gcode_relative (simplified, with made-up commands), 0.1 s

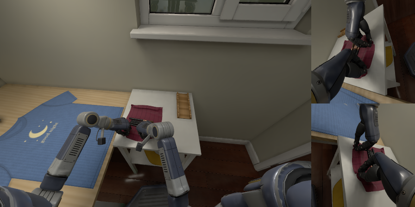R 408 44 816, 2 2 -100, 75 66 3, 0, tips 15 38 125, 23 48 125, 8 49 126, -10 40 62, -21 40 56. L 430 145 815, 1 -3 -100, -36 93 -3, 0, tips 11 -40 125, 18 -51 126, 4 -48 124, -13 -47 122, -28 -49 109. Base. Camera 109 -4 1423, 67 -4 -74, -6 -100 0

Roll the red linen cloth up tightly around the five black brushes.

T1 M100 (index) 0.3 -0.9 0.0
T1 M100 (ring) 0.0 0.0 -1.1
T2 G91 G1 X0.4 Y-0.5 Z0.5 A0.0 B0.0 C0.0 S0.3
